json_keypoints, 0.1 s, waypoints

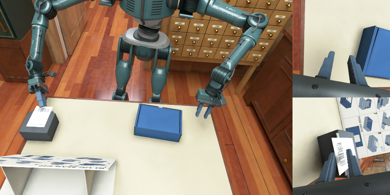R 584 -364 85, 76 53 -38, 41 8 91, 23. L 475 369 120, 26 -9 -96, 6 -99 10, 29. Base. Camera 1065 164 809, -67 -7 -74, -19 98 8
{"right": {"points": [492.7, -427.4, 131.5, 574.9, -365.8, 65.8, 592.2, -362.4, 104.7]}, "left": {"points": [443.8, 379.4, 235.4, 476.3, 344.6, 122.5, 473.4, 393.7, 117.4]}, "base": [0.0, 0.0, 0.000]}

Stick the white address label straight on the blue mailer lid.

{"right": {"points": [496.5, -425.3, 141.1, 580.1, -364.6, 77.1, 596.0, -361.7, 112.3]}, "left": {"points": [444.6, 379.1, 236.0, 476.7, 344.3, 123.0, 474.3, 393.5, 118.0]}, "base": [0.1, 0.2, 0.000]}
